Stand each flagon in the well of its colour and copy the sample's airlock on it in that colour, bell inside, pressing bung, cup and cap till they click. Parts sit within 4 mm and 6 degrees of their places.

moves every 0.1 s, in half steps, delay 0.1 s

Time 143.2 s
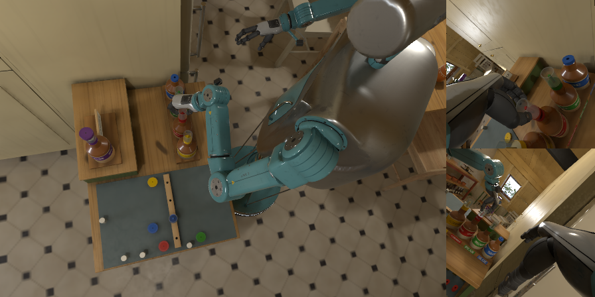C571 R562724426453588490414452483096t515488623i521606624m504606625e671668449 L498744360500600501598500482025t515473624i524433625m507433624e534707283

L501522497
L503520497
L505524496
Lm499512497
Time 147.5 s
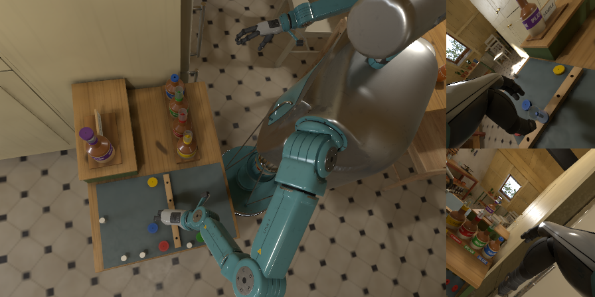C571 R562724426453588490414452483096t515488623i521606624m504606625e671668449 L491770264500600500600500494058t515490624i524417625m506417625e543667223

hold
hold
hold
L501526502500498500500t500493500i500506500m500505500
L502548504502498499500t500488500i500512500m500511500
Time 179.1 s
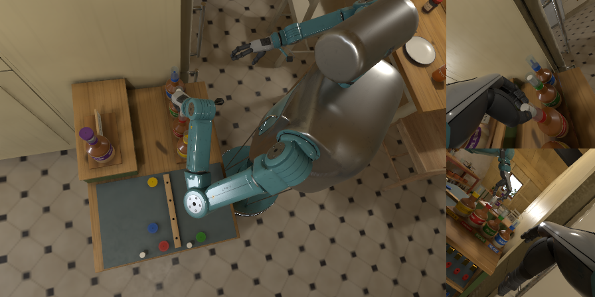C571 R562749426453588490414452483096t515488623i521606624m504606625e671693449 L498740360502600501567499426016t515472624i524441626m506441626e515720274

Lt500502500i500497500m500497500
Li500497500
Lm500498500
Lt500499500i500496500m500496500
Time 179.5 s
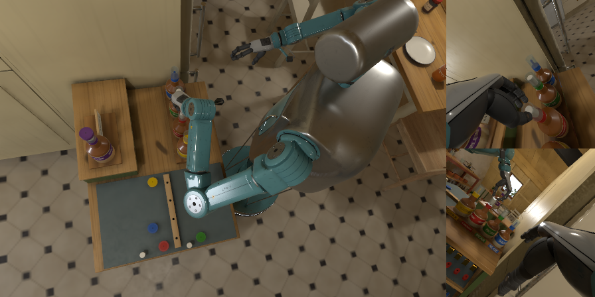C571 R562749426453588490414452483096t515488623i521606624m504606625e671693449 L498740360502600501567499426020t515474624i524438626m506438626e515720274

Lt500498500
hold
Lt500498500
hold
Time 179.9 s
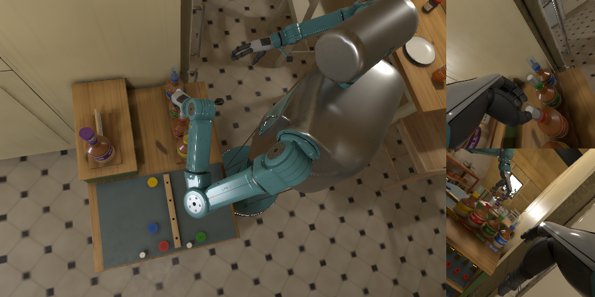C571 R562749426453588490414452483096t515488623i521606624m504606625e671693449 L498740360502600501567499426022t515472624i524435626m506435626e515720274

hold
R500496500 L500496500
R500486500e500486500 L500486500e505490502
R500470500e501470497 L501470502e510476503
R500456500e502458499 L500458500e512464502
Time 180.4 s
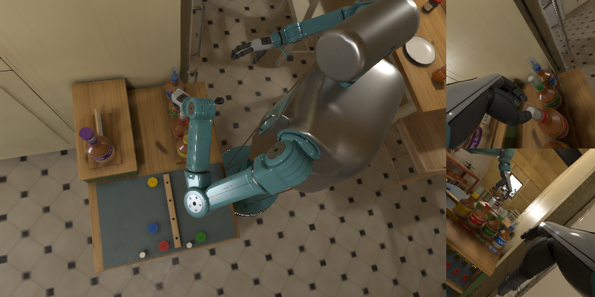C571 R562747426453588490414452483096t515488623i521606624m504606625e671692450 L498738360502600501567500426021t515471624i524435626m506435626e515719274

R502448499e503452501 L502448499e509460505
R500446500e501448502 L500446500e507460506
R500450500e501450502 L498448501e506458504
R500456500e500454500 L500456500e506458500
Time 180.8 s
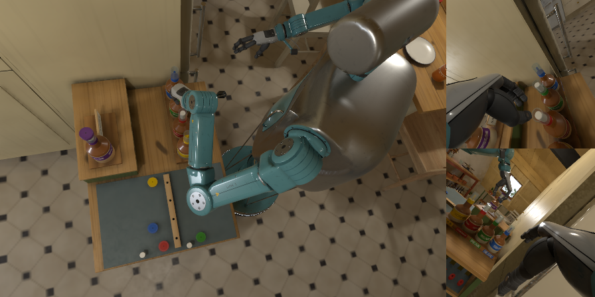C571 R562735426453588490414452483096t515488623i521606624m504606625e671679450 L498726360502600501567500426021t515471624i524435626m506435626e518708275

R500456500e500456500 L502458499e506458500
R500456500e500456500 L500458500e507460501
R500458500e500458500 L498458501e507460501
R500458500e500456500 L500458500e507460501
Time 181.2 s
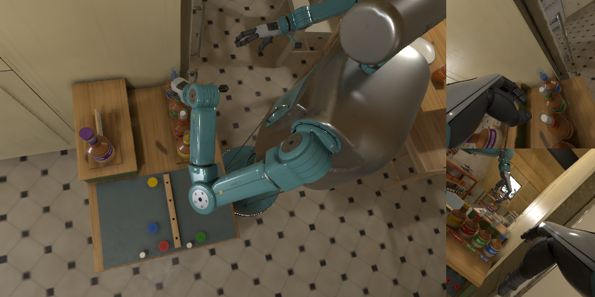C571 R562726426453588490414452483096t515488623i521606624m504606625e671672450 L498718360502600501567499426021t515471624i524435626m506435626e518702275

R500460500e500458500 L500460500e509462501
R500470500e497464499 L500470500e512464497
R500484500e497478499 L500484500e510478498
Le506494500
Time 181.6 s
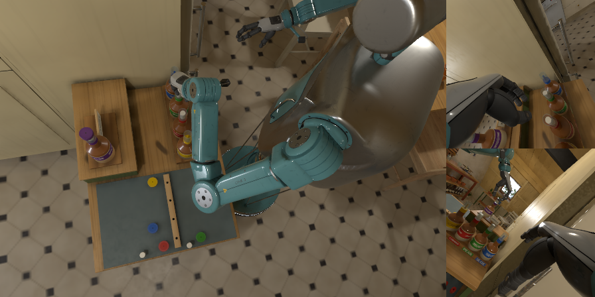C571 R562719426453588490414452483096t515488623i521606624m504606625e671663449 L498710360502600501567500426021t515471624i524435626m506435626e521692275

hold
hold
R500498500
hold
L499498498t500503500i500497500m500497500
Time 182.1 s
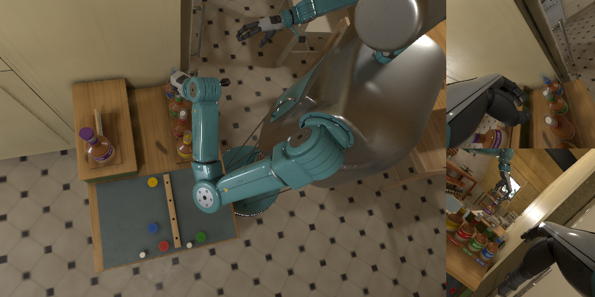C571 R562719426453588490414452483096t515488623i521606624m504606625e671663449 L498710360502600501567499426021t515471624i524435626m506435626e521693276

L499492492t500509500i500492500m500492500
L499492477t500511500i500490500m500490500
L498506453500498500500t500508500
L496524431500494500500
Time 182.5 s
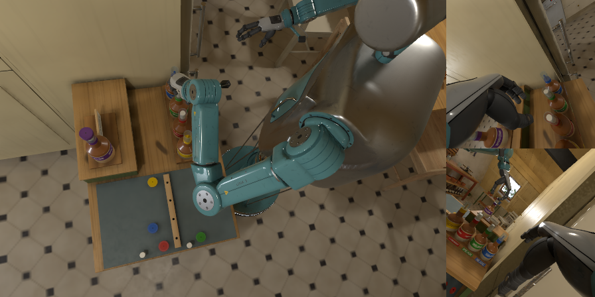C571 R562719426453588490414452483096t515488623i521606624m504606625e671663449 L498710355502600501567500426041t515481624i524425626m506425626e522692270

L495542413500488500500
L497552406500484500500
L500556405500482500500
L500558405498480501500
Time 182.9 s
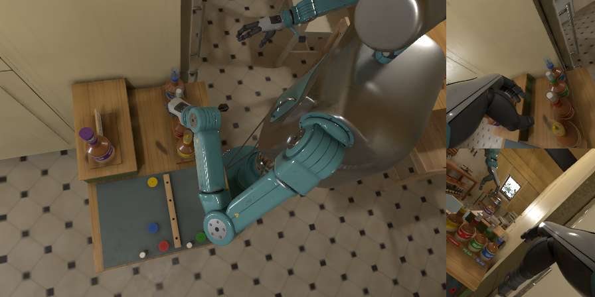C571 R562719426453588490414452483096t515488623i521606624m504606625e671663449 L497719339502600501574500432043t515482624i524424626m506424626e528690255

L502560404498478501500
L502558404498476501500
L504558403498474501500
L504558403498474501500
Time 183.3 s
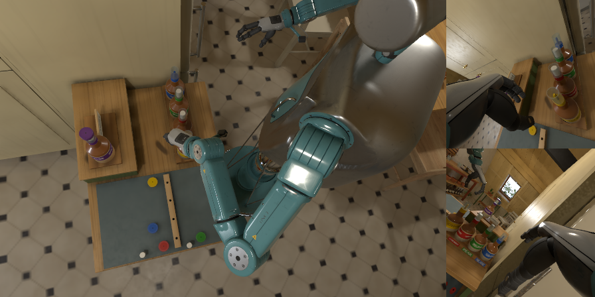C571 R562719426453588490414452483096t515488623i521606624m504606625e671663449 L497731318501600501584500445043t515482624i524424626m506424626e540682237

L507560405500474500500
L508558404500472500500
L510558403498472501500
L510556403496472502500
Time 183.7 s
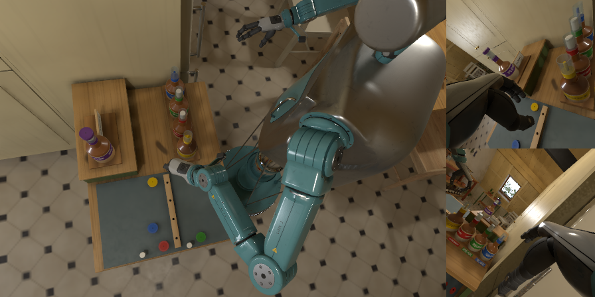C571 R562719426453588490414452483096t515488623i521606624m504606625e671663449 L498743298501600502593500463043t515482624i524424626m506424626e554677227

L510556403498472501500
L512556402498474501500
L514556402498476501500
L515554403498476501500
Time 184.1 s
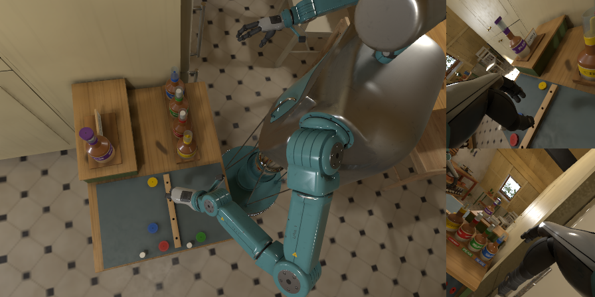C571 R562719426453588490414452483096t515488623i521606624m504606625e671663449 L501756275501600501599500483043t515482624i524424626m506424626e572676225

L515554405498476501500
L517556404500478500500
L519556404500480500500
L519556408498482501500
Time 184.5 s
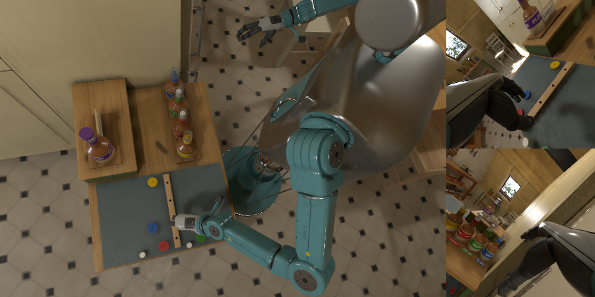C571 R562719426453588490414452483096t515488623i521606624m504606625e671663449 L504767257501600501600499498043t515482624i524424626m506424626e579676226

L518558417498486501500
L516556429498490501500
L513546452500494500500
L507534475
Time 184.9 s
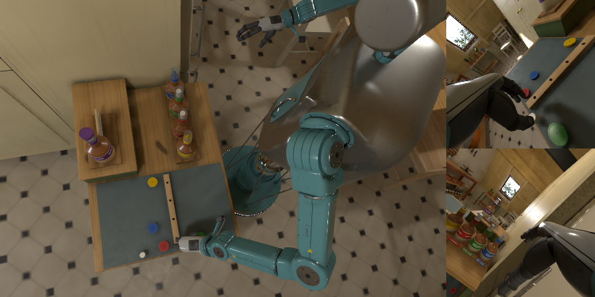C571 R562719426453588490414452483096t515488623i521606624m504606625e671663449 L507778241500600500600500507043t515482624i524424626m506424626e582679229

L503518490
hold
hold
hold
hold
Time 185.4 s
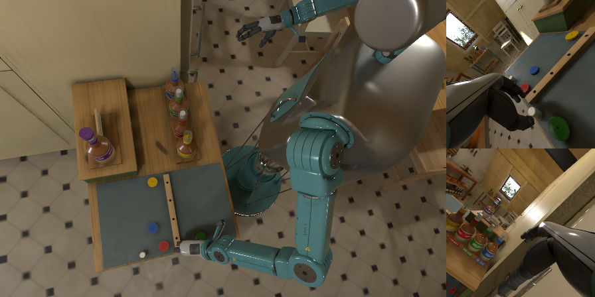C571 R562719426453588490414452483096t515488623i521606624m504606625e671663449 L508782239500600501600500507043t515482624i524424626m506424626e581681230

L500520500498500501500t500495500i500505500m500504500
L500540500t500494500i500506500m500506500
L500542500t500494500i500506500m500506500
L500530500t500495500i500507500m500506500
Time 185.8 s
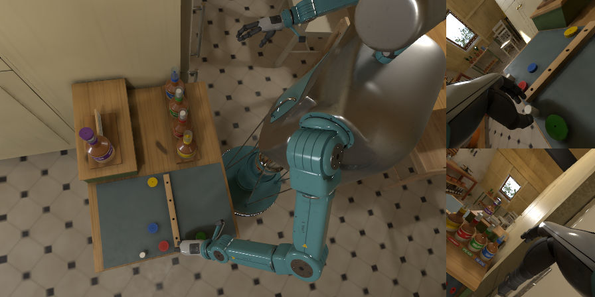C571 R562719426453588490414452483096t515488623i521606624m504606625e671663449 L508787239500600500600500507034t515478625i524429626m506429626e580685233

L500518500t500496500i500507500m500506500
Lt500496500i500507500m500506500
Lt500495500i500507500m500506500
Lt500495500i499507500m500506500
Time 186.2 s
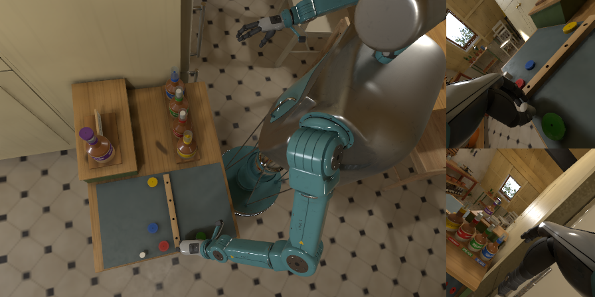C571 R562719426453588490414452483096t515488623i521606624m504606625e671663449 L508790239500600500600500507019t515472625i524438626m506437626e579688236

Lt500495500i499507500m500506500
Lt500500499i500502499m500504499
Lt500495498i500503498m500502498
Lt501490497i499504498m500503498
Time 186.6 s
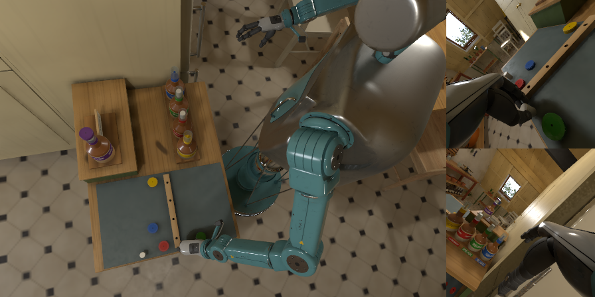C571 R562719426453588490414452483096t515488623i521606624m504606625e671663449 L508790238500600500600500507015t515472624i524442626m506441626e579688235

Lt501486497i499505499m500504498
L499490503t501488497
L499474507i499506498
L495458524
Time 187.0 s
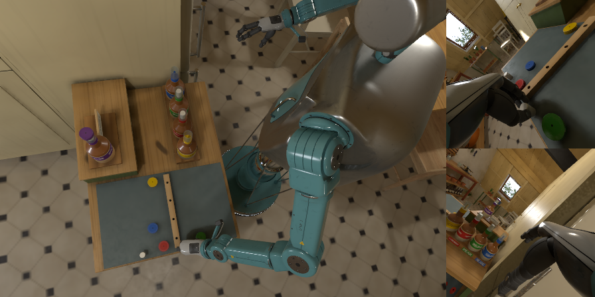C571 R562719426453588490414452483096t515488623i521606624m504606625e671663449 L508788239500600500600500507013t515469624i524442626m506440625e580686234

L489448548500502500500e512478482
L484442571500504500500e507482486
L482442587500506500500e504492494
L482444594500506500500e498500501
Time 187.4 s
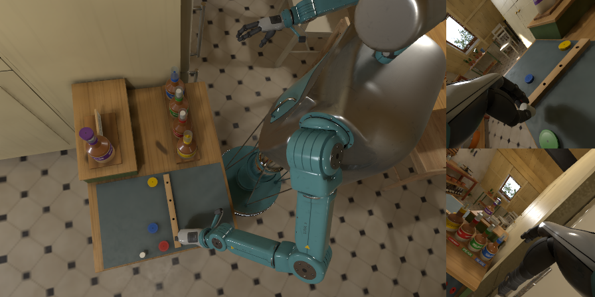C571 R562719426453588490414452483096t515488623i521606624m504606625e671663449 L505776253500600500600500505013t515469624i525442626m506440625e582683232

L483444597500506500500e493506503
L485444597500508500500
L488446598500510500500
L491446599502510499500
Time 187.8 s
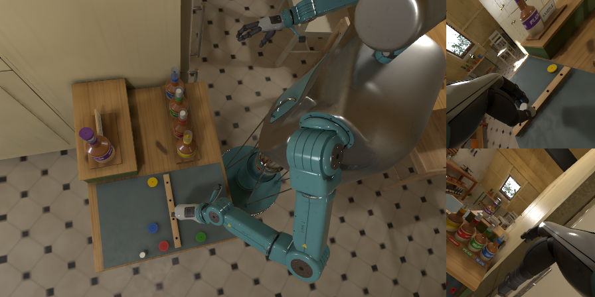C571 R562719426453588490414452483096t515488623i521606624m504606625e671663449 L502766271500600499600500500013t515469624i525442626m506440625e581684233

L492444598502510499500
L493444595500510500500
L495444595500510500500
L498442596500510500500
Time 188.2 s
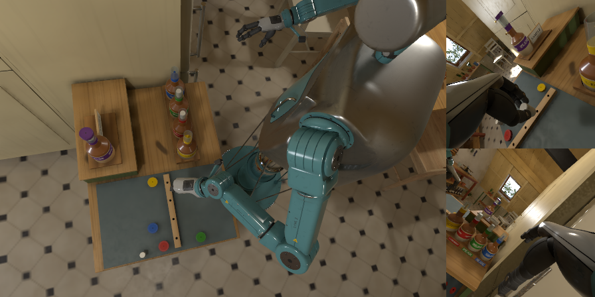C571 R562719426453588490414452483096t515488623i521606624m504606625e671663449 L501754291500600499600500493013t515469624i525442626m506440625e576690237

L498442596502510499500e458536541
L501442597502508499500e455538549
L502440596500508500500
L504440595500508500500
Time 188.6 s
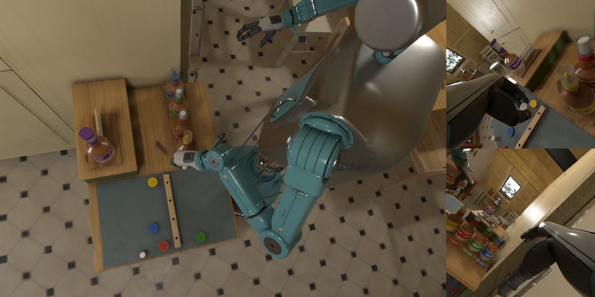C571 R562719426453588490414452483096t515488623i521606624m504606625e671663449 L501742311500600500599500487013t515469624i525442626m506440625e568697246

L506442595500508500500
L506450590
L509462581502504499500
L507480560
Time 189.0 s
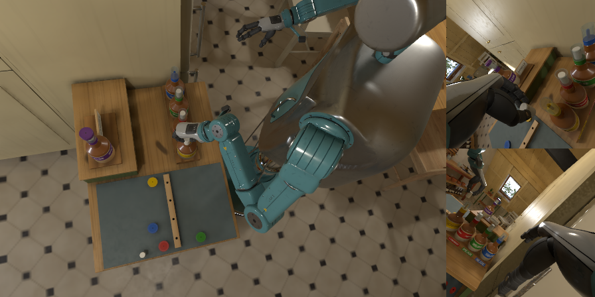C571 R562719426453588491414452483096t515488623i521606624m504606625e671663449 L502730331499600500598501482013t515469624i525442626m506440625e560705263

L506500536
L502510516
L500506506
hold
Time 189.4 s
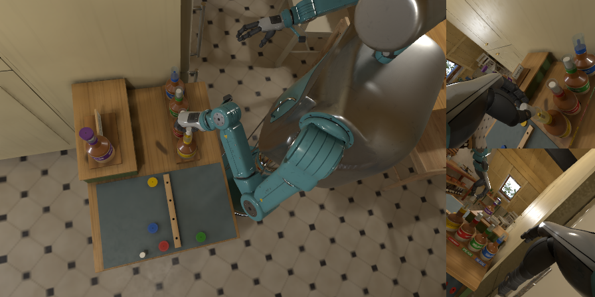C571 R562719426453588490414452483096t515488623i521606624m504606625e671663449 L504730338500600500598500482013t515469624i525442626m506440625e558708271

hold
hold
Lt502490498i498506498
hold
hold
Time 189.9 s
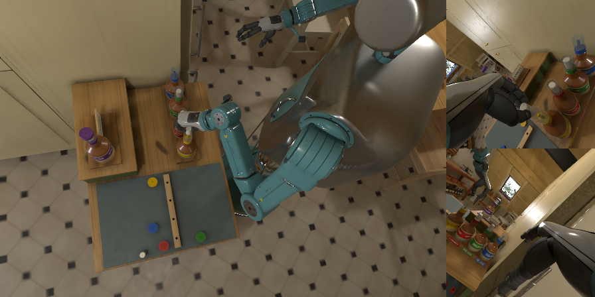C571 R562719426453588490414452483096t515488623i521606624m504606625e671663449 L504730338500600500598501482013t515469624i524442626m506440625e558708271

L499514498
L498528496501500502500
L498534496
L499534498503500501500
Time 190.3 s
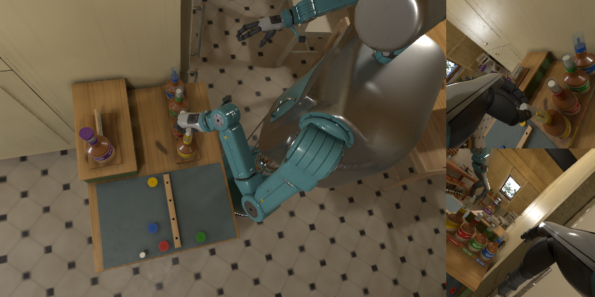C571 R562719426453588490414452483096t515488623i521606624m504606625e671663449 L503733337499600500598501482014t515470625i524442626m506440625e559708270

L499530498e504498488
L499524498e500498489
L500518500
L500512500
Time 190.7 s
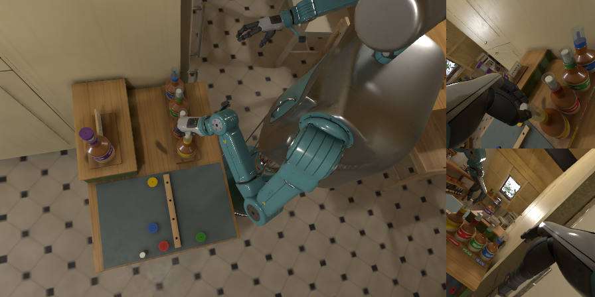C571 R562719426453588490414452483096t515488623i521606624m504606625e671663449 L503739337499600501598502482014t515470625i524442626m506440625e560707268

hold
hold
hold
Lt501494499i499503499m500502499
Lt500501500i500501500m500501500
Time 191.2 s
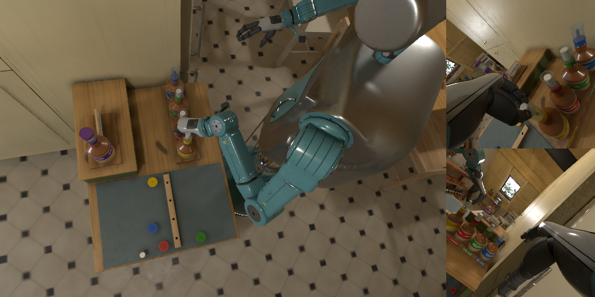C571 R562719426453588490414452483096t515488623i521606624m504606625e671663449 L503741337499600502598502482014t515470625i524442626m506440625e561707267

Li500499500m500499500
Lt500501500i500498500m500498500
Lt500501500i500497500m500497500
Lt500502500i500497500m500497500
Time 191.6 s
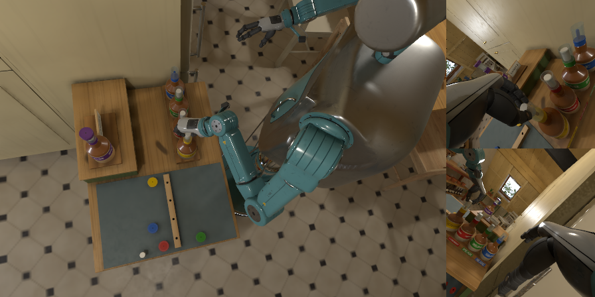C571 R562719426453588490414452483096t515488623i521606624m504606625e671663449 L503740337499600502598502482017t515472625i524440626m506438626e561707267

Lt500503500m500497500
Lt500500499i500496500
hold
Lt500498500
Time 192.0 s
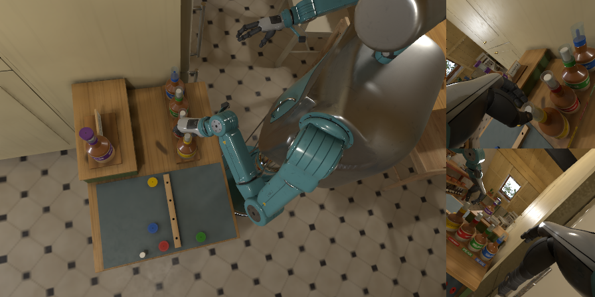C571 R562719426453588490414452483096t515488623i521606624m504606625e671663449 L503740337499600502598502482022t515474625i524437626m506435626e561707267

hold
hold
hold
hold
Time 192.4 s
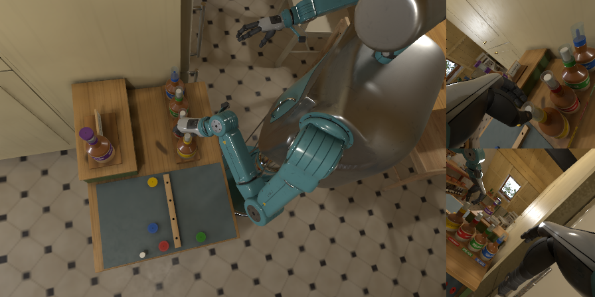C571 R562719426453588490414452483096t515488623i521606624m504606625e671663449 L503740337499600502598502482022t515472625i524435626m506435626e561707267

hold
hold
hold
hold
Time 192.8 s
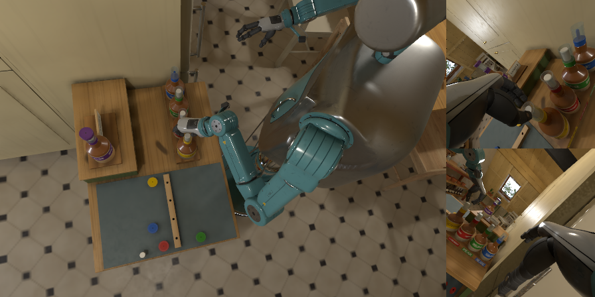C571 R562719426453588490414452483096t515488623i521606624m504606625e671663449 L503740337499600502598502482022t515472625i524435626m506435626e561707267

hold
hold
hold
hold
